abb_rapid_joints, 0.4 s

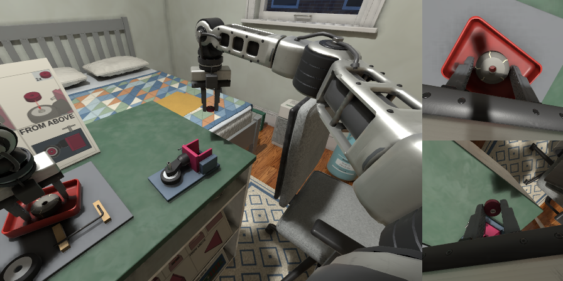R joints 98 40 -92 55 -86 96 -137, 570 -345 942, 0 0 -100, -47 -88 0, 27. L joints 110 22 -125 87 -81 62 77, 529 126 850, 20 6 -98, 29 -96 0, 62. Torso joints 330. Base. Camera 113 -48 1217, 67 -44 -60, -55 -84 0
T_ROB_R: MoveAbsJ [98.5,40.3,-92.3,55.1,-86.5,96.1,-137.2], vmax, fine, tool0;
T_ROB_R: g_MoveTo 26.7;
T_ROB_L: MoveAbsJ [109.8,22.1,-125.0,87.3,-81.4,61.8,77.2], vmax, fine, tool0;
T_ROB_L: g_MoveTo 61.9;
Set_torso [329.8];
Set_base [0.0,0.0,0.0];

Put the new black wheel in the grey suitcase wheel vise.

T_ROB_R: g_MoveTo 0.3;
T_ROB_L: MoveAbsJ [116.0,24.7,-124.1,93.5,-78.5,66.9,87.5], vmax, fine, tool0;
T_ROB_L: g_MoveTo 64.9;
Set_base [-0.2,0.0,0.0];
